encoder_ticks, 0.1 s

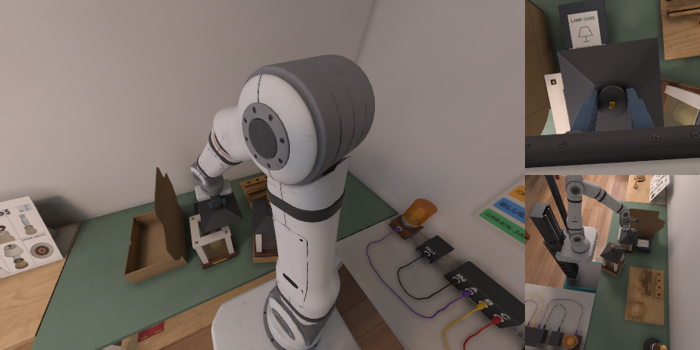R joints -18 5 131 -11 30 30, 459 109 271, 27 -2 -96, -5 -100 0, 35. Torso joints 481. Base. Camera 1 117 799, 68 -29 -67, -39 -92 0
1839,2106,3537,1919,2390,2395,35,481,0,0,2048

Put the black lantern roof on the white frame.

1777,2104,3544,1883,2393,2486,0,481,0,0,2048
